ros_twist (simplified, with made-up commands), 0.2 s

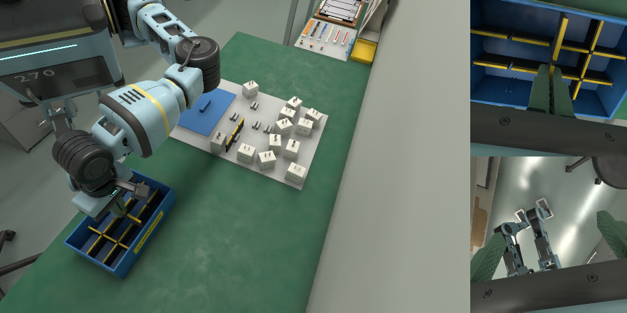R 280 -298 258, 0 0 -100, -26 -97 0, 110. L 566 58 89, 0 0 -100, 59 -81 0, 2. Base. Camera 908 152 682, -51 29 -81, 43 90 5

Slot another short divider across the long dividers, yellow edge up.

right_twist: {linear: {x: 0.000, y: 0.000, z: 0.000}, angular: {x: 0.00, y: 0.00, z: 0.00}}
right_gripper: {position: 0.110}
left_twist: {linear: {x: 0.000, y: 0.000, z: -0.008}, angular: {x: 0.00, y: 0.00, z: 0.20}}
left_gripper: {position: 0.000}
cmd_vel: {linear: {x: 0.000, y: 0.000}, angular: {z: 0.00}}
